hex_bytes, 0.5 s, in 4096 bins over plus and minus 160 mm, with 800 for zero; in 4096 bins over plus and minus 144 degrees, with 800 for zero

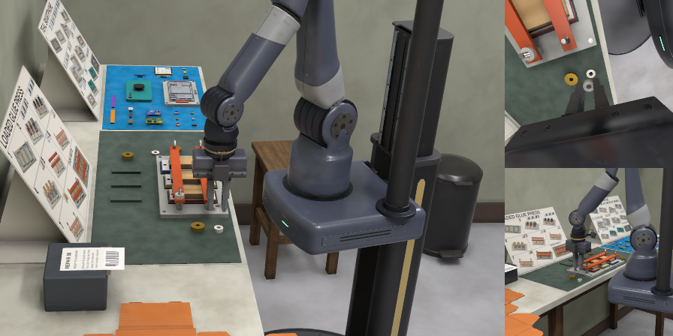R -18 833 1518, 1 100 0, 99 -1 13, 18. Base. Camera 900, 3 44 90, 100 -7 0

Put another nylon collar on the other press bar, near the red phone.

B85775706800800800E94800800800
